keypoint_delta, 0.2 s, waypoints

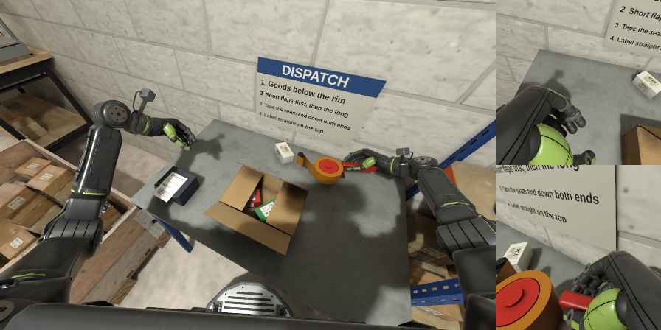R 404 566 473, -73 69 5, 4 -2 100, 16, tips 17 32 124, 22 64 125, 4 62 125, -13 61 121, -28 59 109. L -197 421 450, 63 75 -19, -4 -21 -98, 31, tips 15 -24 124, 21 -70 125, 4 -69 125, -13 -70 122, -27 -72 109. Base. Head 3 50. Camera 1433, 0 77 64, 100 0 0

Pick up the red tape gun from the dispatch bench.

R485457510500499499495499470t504538479i498481492m501487494r501494498l500500500 L499500499502501505501499497t500500500i500500500m500499500r500500500l500500500 B500500500
